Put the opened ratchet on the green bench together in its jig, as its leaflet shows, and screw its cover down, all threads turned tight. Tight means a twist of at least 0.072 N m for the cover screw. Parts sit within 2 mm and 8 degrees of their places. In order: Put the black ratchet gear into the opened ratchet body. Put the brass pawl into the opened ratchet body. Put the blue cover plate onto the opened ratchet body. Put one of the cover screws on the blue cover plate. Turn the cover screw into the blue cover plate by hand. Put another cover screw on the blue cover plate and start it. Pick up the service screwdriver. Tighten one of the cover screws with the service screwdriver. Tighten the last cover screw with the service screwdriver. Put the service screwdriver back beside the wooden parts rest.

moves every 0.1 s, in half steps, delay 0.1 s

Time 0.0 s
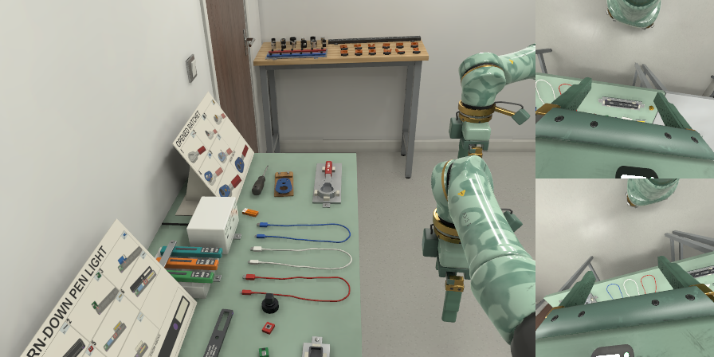C531 R600639472500600500478500402110e662595507 L564651395500600501479501402110e565600323

hold
B501499500
B502497499
R500500500 L500500500 B505493498
B507490498
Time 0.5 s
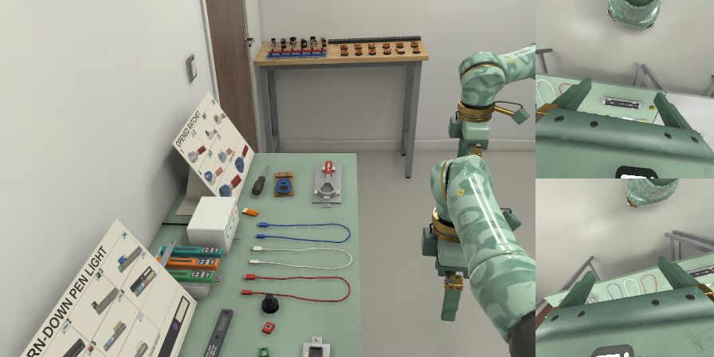C531 R599639473500600500478500402110e662595508 L564651396500600501479501402110e565600323

B510486497
B512483496
B514480495
B516477494
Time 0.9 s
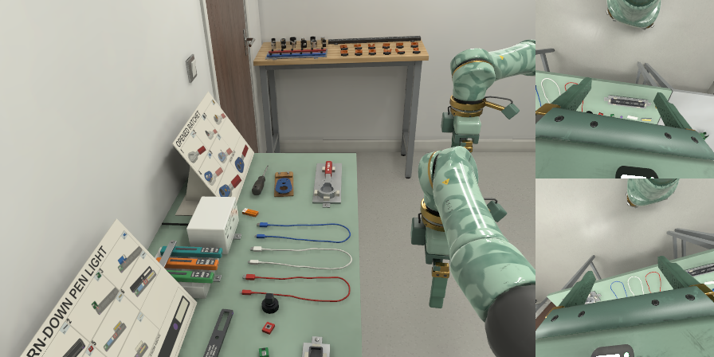C531 R597639482500600500477500403110e660595516 L561651405500600501478501403110e560600333

B518474494
B520472493
B522469493
B523466492
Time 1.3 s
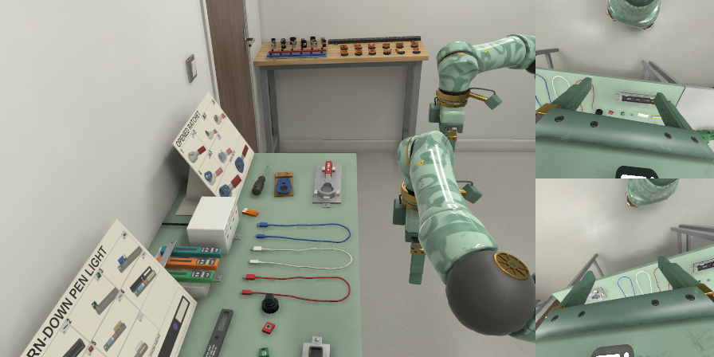C531 R594639495500600500475500403110e658595526 L556651419500600501476501403110e556600345

B524464492
B526463491
B527461491
B528460490
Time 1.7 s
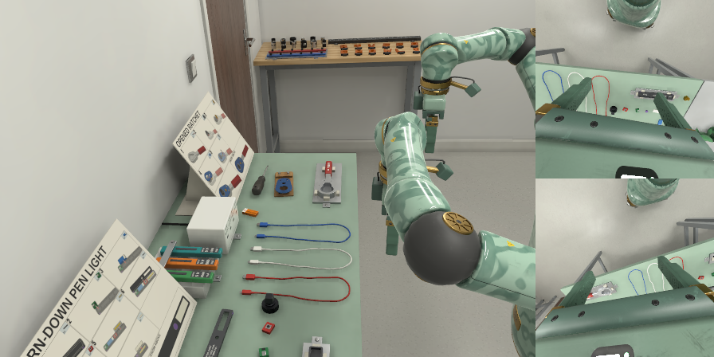C531 R590639514500600500473500404110e655595543 L551651439500600501474501404110e548600364

B529459490
B530458490
B530457490
B530456489
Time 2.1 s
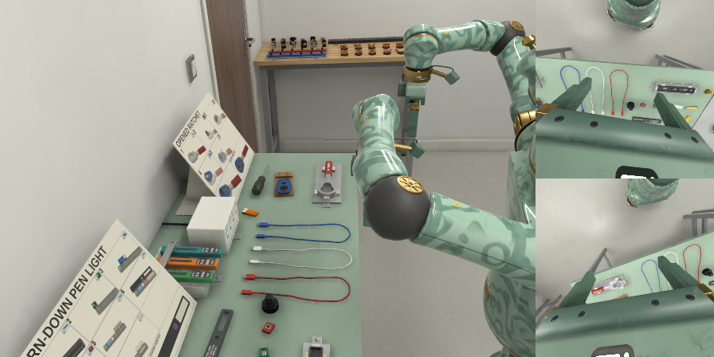C531 R586639536500600500470500405110e652595563 L544651462500600501471501404110e540600387

B530456489
B530457490
B529458490
B529459490
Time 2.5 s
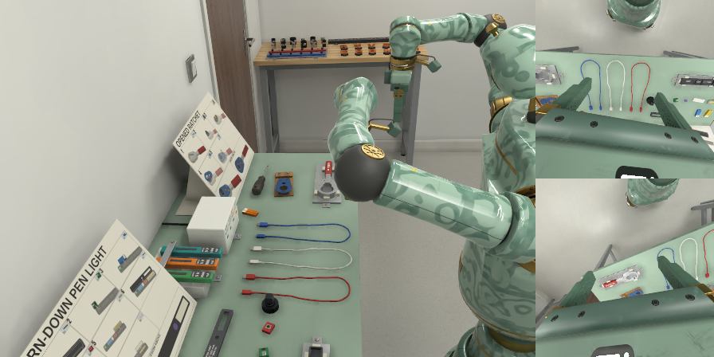C531 R583639560500600500467500406110e649595585 L539651487500600501468501405110e532600413

B528460490
B527461491
B526463492
B525464492
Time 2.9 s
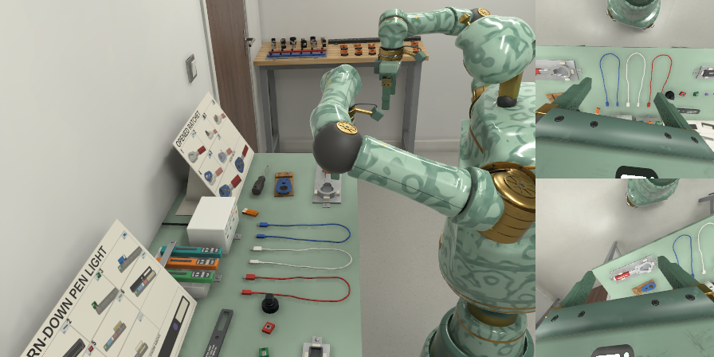C531 R580639581500600500464500407110e647595604 L534651510500600501465501406110e525600436

B523467492
B522469492
B520472493
B518474494
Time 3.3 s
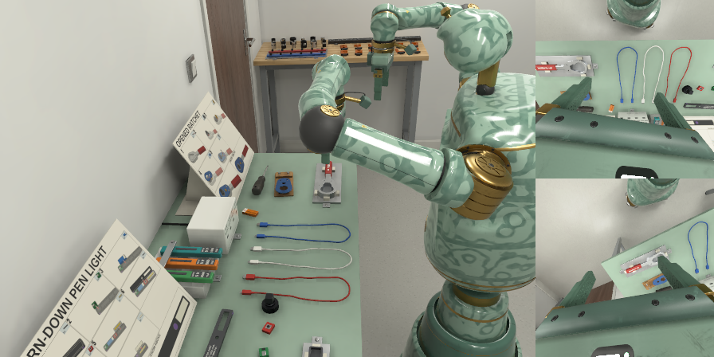C531 R578639599500600500462500407110e646595621 L531651529500600501463501407110e520600456

B516477495
B514480495
B512483496
B510486497
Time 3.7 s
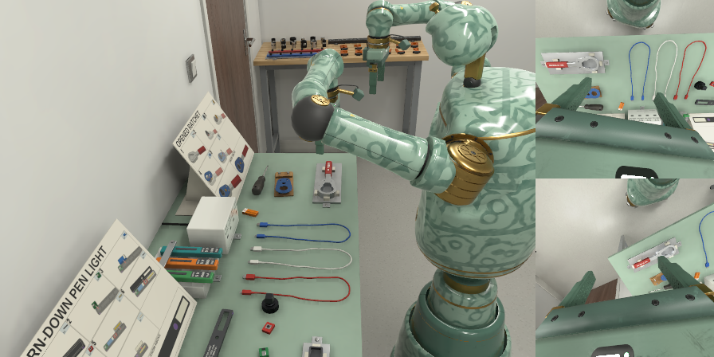C531 R577639611500600500461500408110e646595633 L529651542500600501461501408110e516600469

B507490497
B505493498
hold
hold
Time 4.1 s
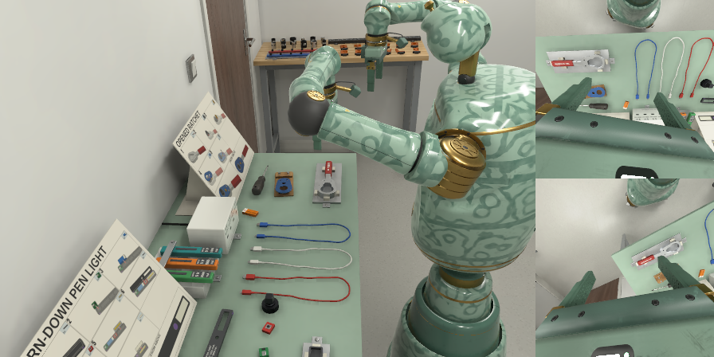C531 R577639616500600500460500408110e645595638 L528651547500600501461501408110e515600476

hold
hold
hold
R499500497500500500460 L499502497500500500460
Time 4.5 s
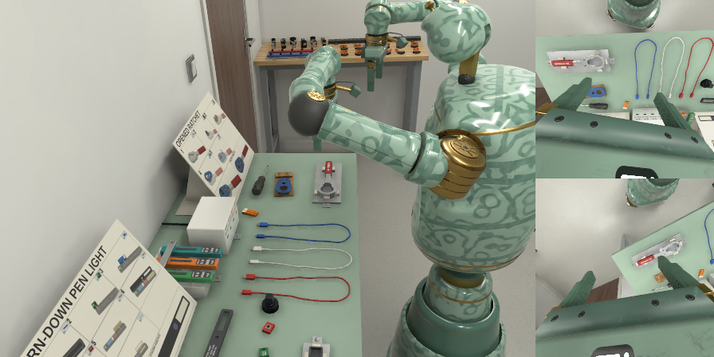C531 R577639616500600500460500408110e645595639 L528651547500600501461501408110e515600476

R491504475500500500460e482500504 L491510479500498500460
R481508448500500500460e460500505 L481522455500496500460
R470512422500500500474e436498504 L470536431500494500463
R462516403e418488496 L460546416500492500500
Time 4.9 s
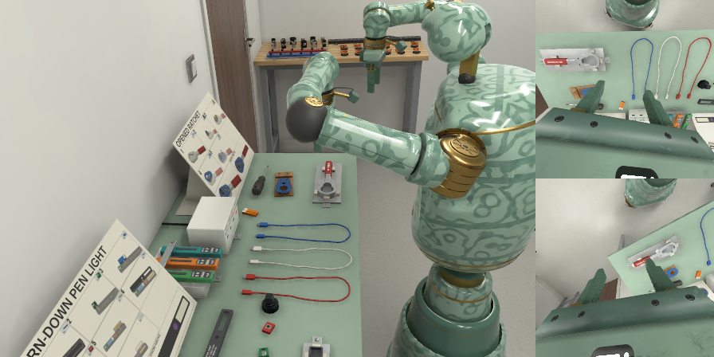C531 R574641609500600500460500408070e641595639 L525655541500600501463501407054e513602471

R460516395 L456548410500490500500
R466510397 L459548409500490500500
R492494416 L461550410498490499500
R516484438 L459550409498490499500
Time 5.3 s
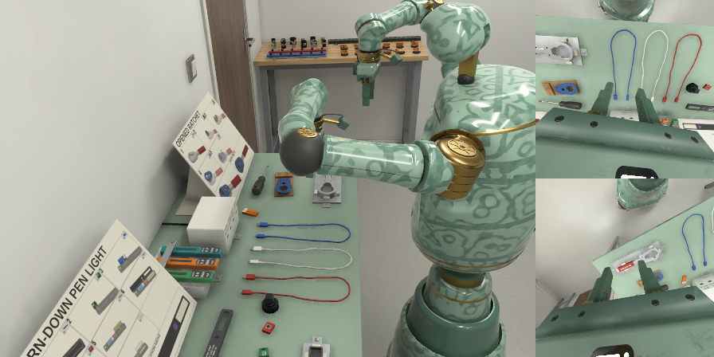C531 R567643586500600501460501408045e620588635 L515667519500600501470501405041e510612447

R523486458 L459548409500490500500
R516492470 L461548410500492500500
R507498483 L458550410498492499500
L458550410497490501500
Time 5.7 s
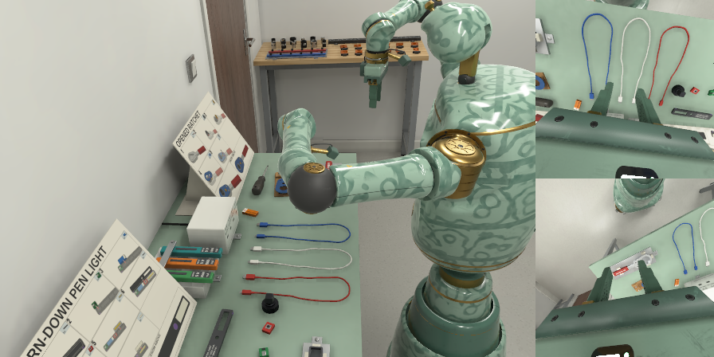C531 R570641580500600500460500408045e619586633 L507677502500600501476501403041e512618432

L458550410499490502500
L458550410500490500500
R501498498 L458550410500490500500
L458550410499490502500
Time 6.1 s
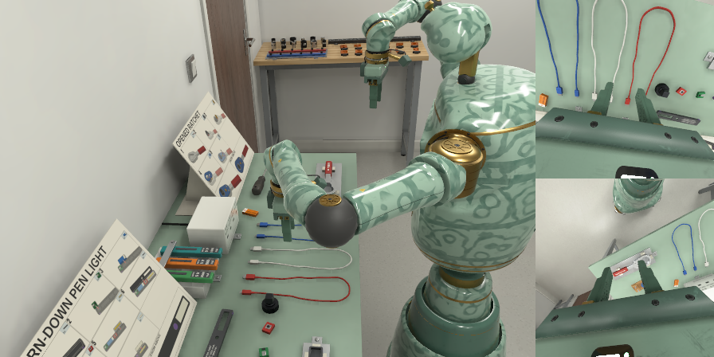C531 R570641579500600500460500408045e619586633 L498688482501600501483501401041e519626416

L460548411499492502500
L461548414500492500500
L466540426500492500500
L471532441499492502500
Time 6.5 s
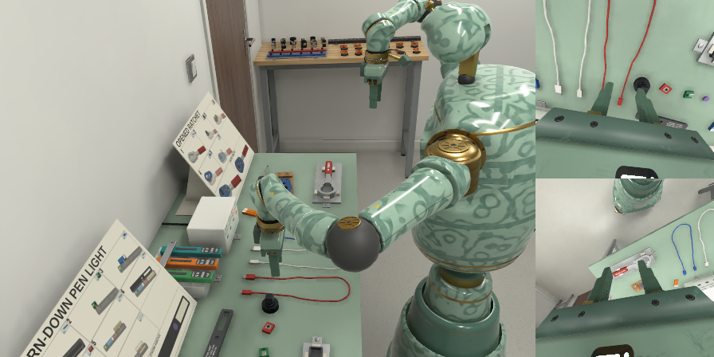C531 R570641579500600500460500408045e619586633 L489699462501600501490501400041e529631404

L480522457
L488514473500498500500
L493506487500498500500
hold
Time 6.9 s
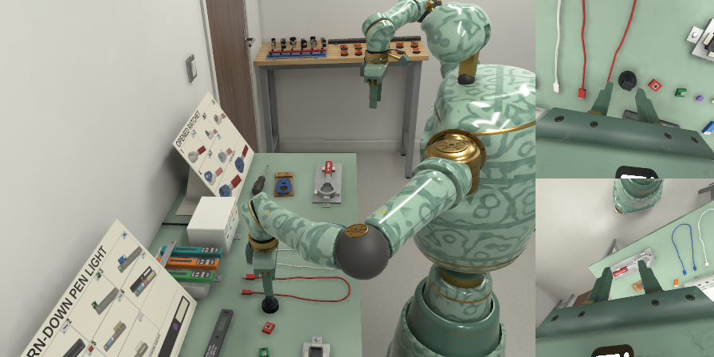C531 R570641579500600500460500408045e619586633 L485703455500600500493500400041e530632402

hold
hold
hold
L499512497500514500500
L498526495500524500500
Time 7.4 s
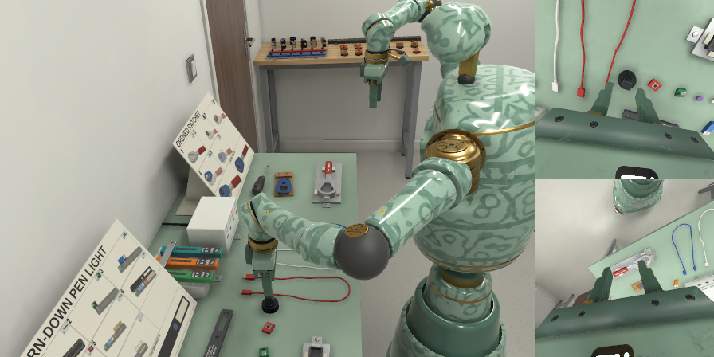C531 R570641579500600500460500408045e619586633 L485703455500600500493500400041e531632402

L499534493500522500500
L500536496500514500500
L501528498
L500518500
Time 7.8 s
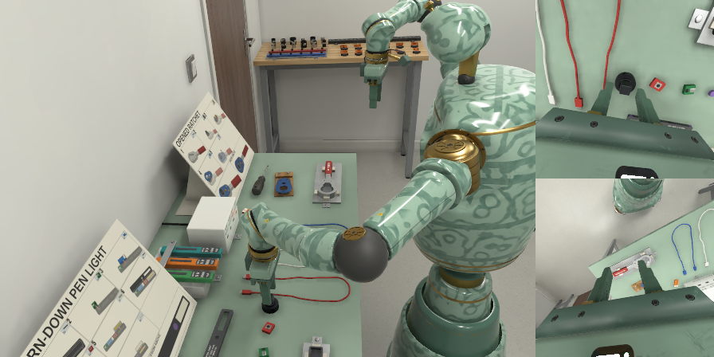C531 R570641579500600500460500408045e619586633 L485710454500600500478500402041e530635403

L500510500
hold
hold
L502498501500500500460
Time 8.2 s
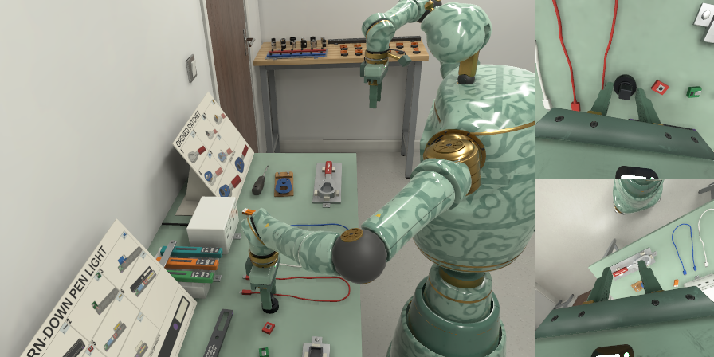C531 R570641579500600500460500408045e619586633 L485712454500600500478500402041e530635403

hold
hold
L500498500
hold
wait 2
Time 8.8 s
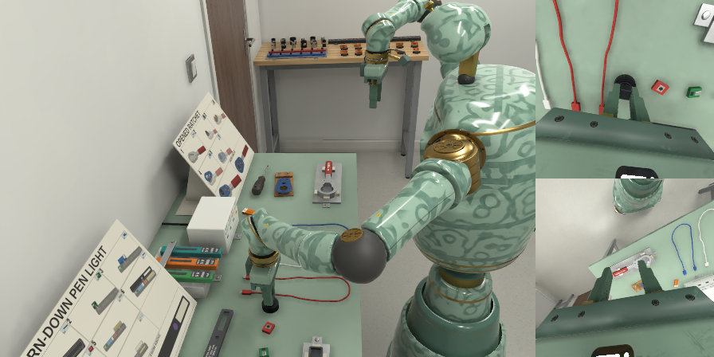C531 R570641579500600500460500408045e619586633 L485712454500600500478500402018e530635403

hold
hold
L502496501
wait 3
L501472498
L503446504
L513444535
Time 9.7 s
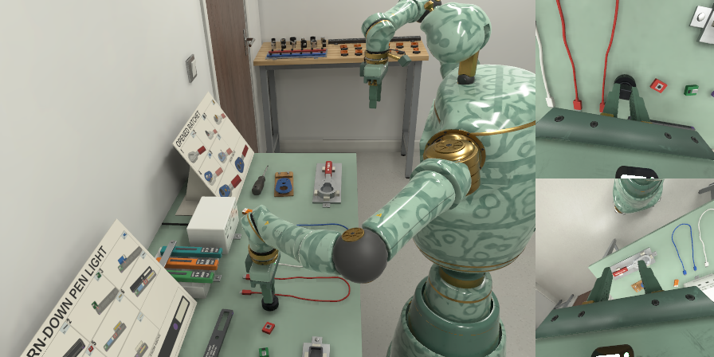C531 R570641579500600500460500408045e619586633 L485708454500600500478500402019e530635403

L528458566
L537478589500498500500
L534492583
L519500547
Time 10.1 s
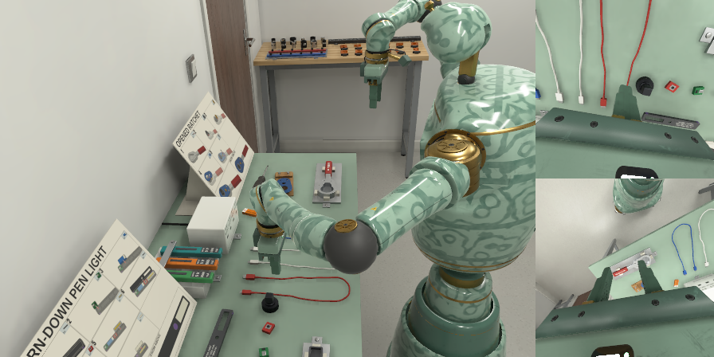C531 R570641579500600500460500408045e619586633 L491701469500600500479500402000e526633406

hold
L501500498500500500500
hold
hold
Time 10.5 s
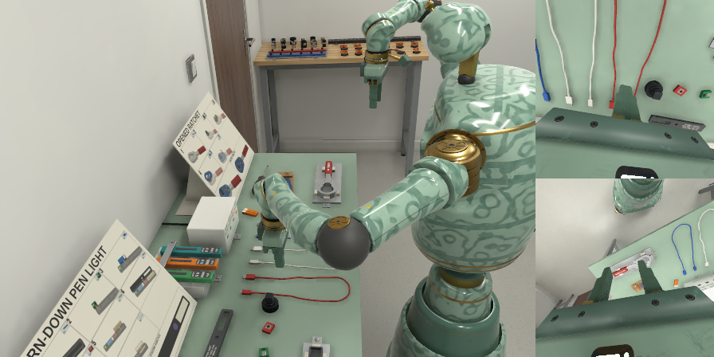C531 R570641579500600500460500408045e619586633 L492701472500600500479500402000e524633410

L489502474500500500540
L477508446
L473510430
L473510430
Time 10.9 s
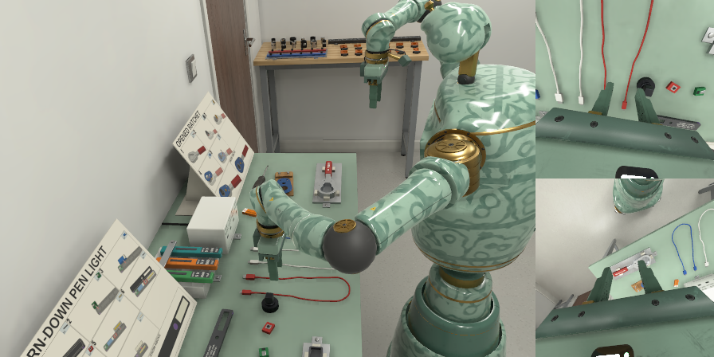C531 R570641579500600500460500408045e619586633 L489702465500600500479500402040e526633407

L478508444
L485504464
L494502483500498500500
hold
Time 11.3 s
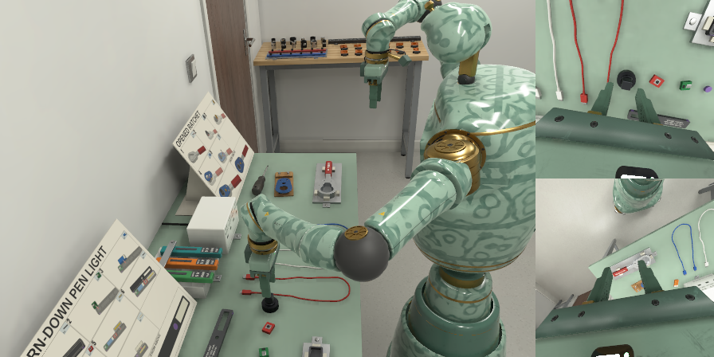C531 R570641579500600500460500408045e619586633 L485704455500600500479500402040e530633402

hold
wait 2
L502514501500504500500
L502528501500506500500
L501532498
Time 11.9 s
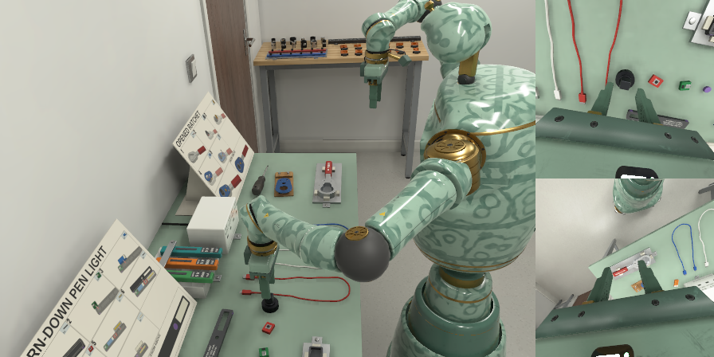C531 R570641579500600500460500408045e619586633 L485705455500600500479500402040e531634402

L501528498
L500522500
L502514501
L502506501
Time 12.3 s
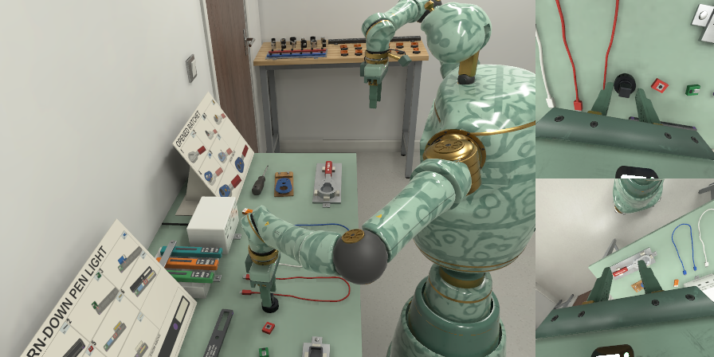C531 R570641579500600500460500408045e619586633 L485711454500600500477500403040e530636403

hold
hold
L500498500500500500460
hold
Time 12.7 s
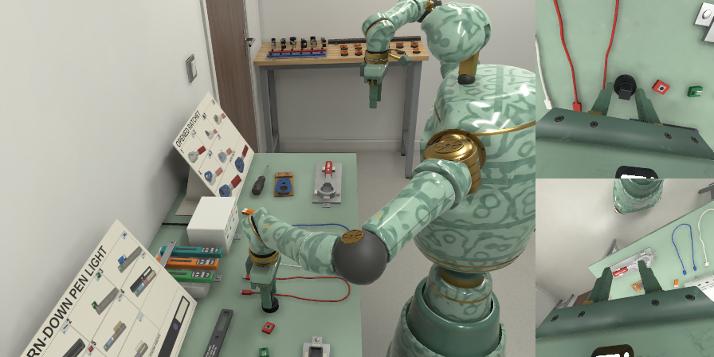C531 R570641579500600500460500408045e619586633 L485712454500600500477500403036e530636403

hold
hold
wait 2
L500474500
L504448505
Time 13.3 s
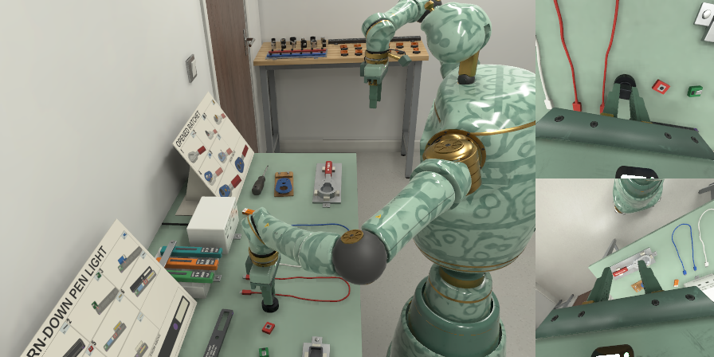C531 R570641579500600500460500408045e619586633 L485712454500600500477500403018e530636403

L516444534
L528456566
L535474590500498500500
L540488602
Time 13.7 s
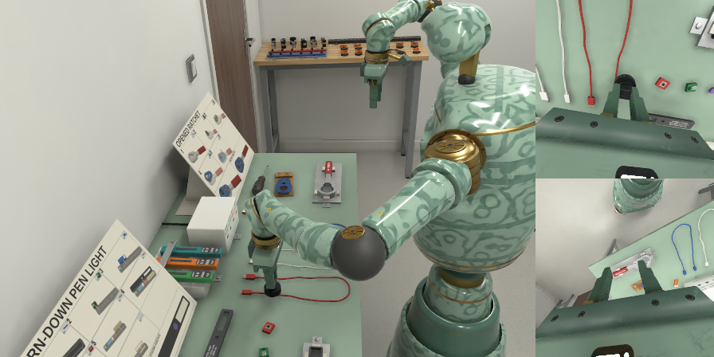C531 R570641579500600500460500408045e619586633 L488702461500600500477500403018e528634404

L543498604500498500500e454496559
L544498607500498500500e451498571
L544496607500498500500e455502578
L543498604500498500500e459502582
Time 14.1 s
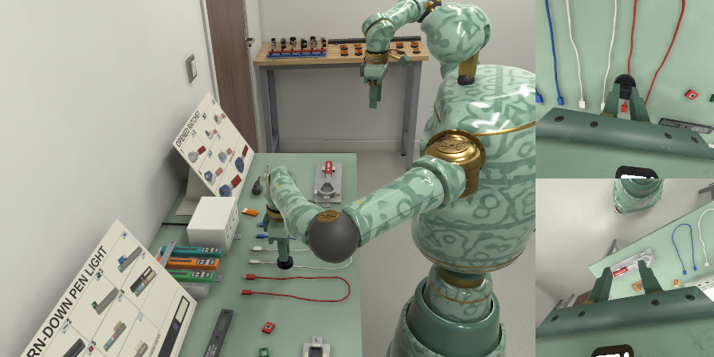C531 R570641579500600500460500408045e619586633 L497701487500600499479499402018e516634421

L545498605500498500500
L544498607500498500500
L542496606502498501500
L542496606502498501500
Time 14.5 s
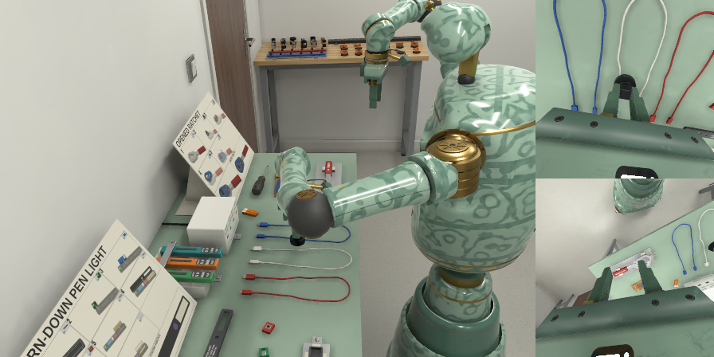C531 R570641579500600500460500408045e619586633 L506701509500600499481499402018e509634442

L542496606502496501500
L542498606
L543498604
L545498605500498500500
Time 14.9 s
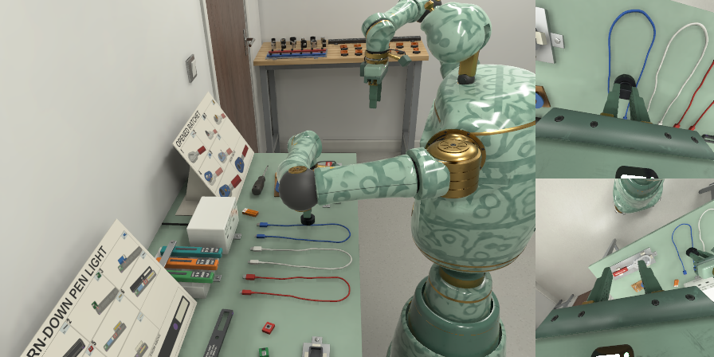C531 R570641579500600500460500408045e619586633 L514701529500600500483499401018e508634459

L544496607
L540496605502498501500
L540496605
L539498599503498499500e542514594
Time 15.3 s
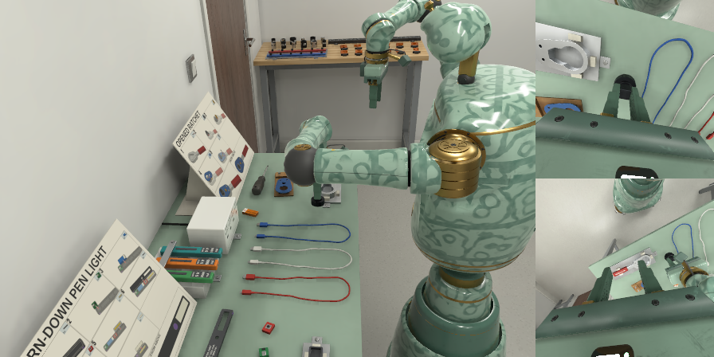C531 R570641579500600500460500408045e619586633 L524701555500600499485499401018e514633488

L536498588503498499500
L527498570502498501500
L519496549
L510496531
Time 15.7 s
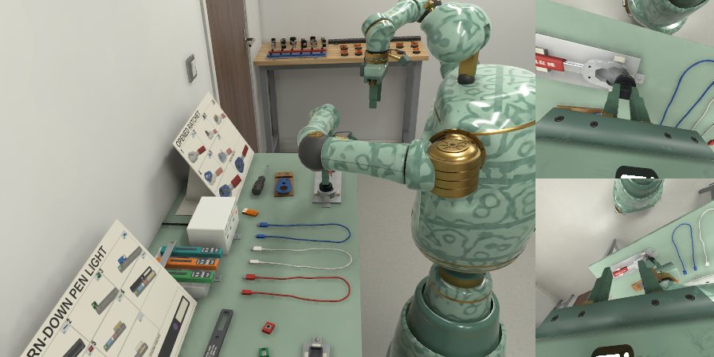C531 R570641580500600500460500408045e619586633 L531701571500600499486499401018e521635501

L504498514
L501498503
hold
hold
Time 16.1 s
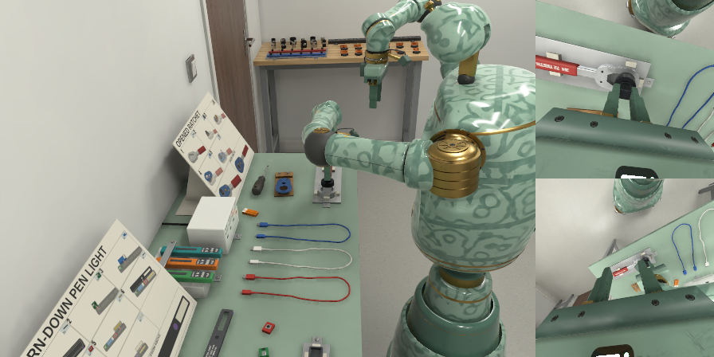C531 R570641579500600500460500408045e619586633 L532701575500600500486500401018e524636505

hold
L500498500
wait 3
L501502498
L498506499500498500500
L498510499
